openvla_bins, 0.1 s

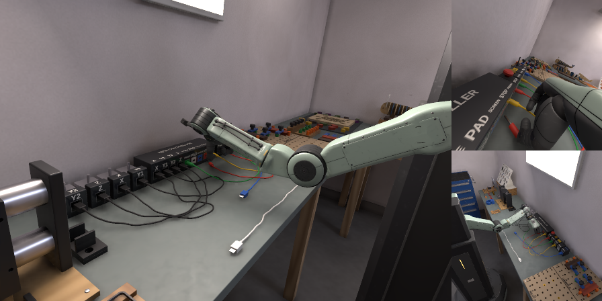R -36 25 1090, -13 78 62, 62 -42 66, 9, tips 22 37 129, 23 77 131, 8 53 89, -13 48 80. Base. Camera 425, 9 -94 -33

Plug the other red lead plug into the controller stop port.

127 129 126 123 131 139 20 128 128 128 128 128 128 128 128 128 128 128 128 128 128 128
